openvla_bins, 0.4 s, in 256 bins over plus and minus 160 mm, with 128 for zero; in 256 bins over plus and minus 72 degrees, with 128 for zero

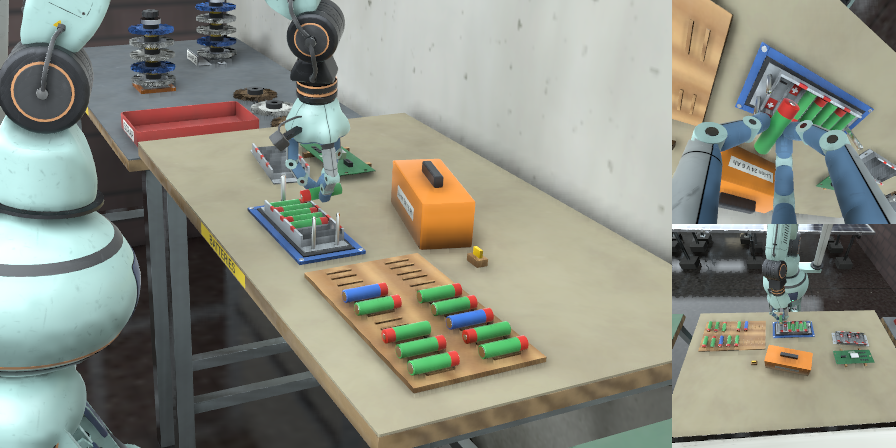R -27 -59 1485, 0 84 54, -40 -49 77, 11, tips 0 -24 147, 5 5 146, -8 5 145. Base. Camera 629, 2 -92 -39

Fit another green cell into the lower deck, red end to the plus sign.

121 149 153 129 128 127 0 128 128 128 129 128 128 128 128 128 128 128 128
